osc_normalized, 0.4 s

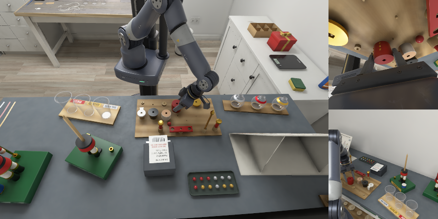R 327 336 45, -5 -47 -88, 99 -11 1, 53. Base. Camera 839 378 667, -59 -13 -79, -25 97 3

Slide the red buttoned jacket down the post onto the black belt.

[0.051, -0.037, 0.224, 0.009, 0.010, 0.042, 0.21, 0.000, 0.000, 0.000]
